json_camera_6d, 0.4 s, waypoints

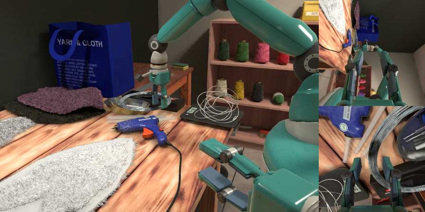R 1 -13 1061, 2 93 37, -62 -28 73, 43. L 73 79 365, -53 -30 79, -3 -93 -37, 36. Camera 446, -2 -93 -37
{"right": {"position": [0.001, -0.013, 1.061], "rotation": [-0.784, 0.247, -0.570, -0.621, -0.276, 0.734], "gripper": 0.043}, "left": {"position": [0.073, 0.079, 0.365], "rotation": [-0.850, 0.217, -0.480, -0.026, -0.928, -0.373], "gripper": 0.036}}

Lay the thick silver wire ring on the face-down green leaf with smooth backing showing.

{"right": {"position": [0.001, 0.016, 1.074], "rotation": [-0.782, 0.252, -0.571, -0.623, -0.269, 0.734], "gripper": 0.043}, "left": {"position": [0.073, 0.079, 0.365], "rotation": [-0.854, 0.207, -0.477, -0.022, -0.931, -0.365], "gripper": 0.036}}
